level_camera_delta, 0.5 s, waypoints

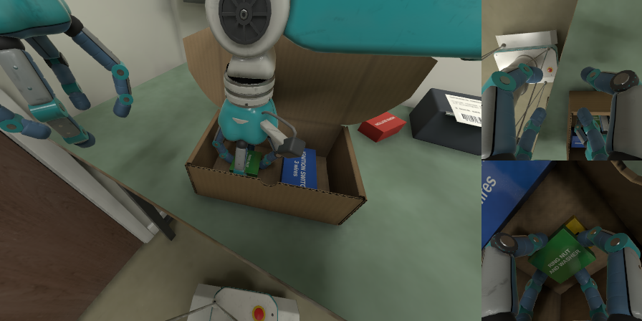R 11 238 213, 0 100 2, -97 0 24, 45, tips 0 -29 122, 31 0 122, 0 29 122, -32 0 123. L -171 108 160, -2 100 0, -53 -2 85, 59, tips 0 36 123, 36 0 123, 0 -36 123, -36 0 123. Base. Head 8 48. Camera 1066, 0 74 67, 100 0 0

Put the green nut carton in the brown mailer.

R500499500500500500503t500499499i500500500m500501499r500500500 L509471537497541495492t500497501i497500501m500503501r504500500 B500500500 E500500
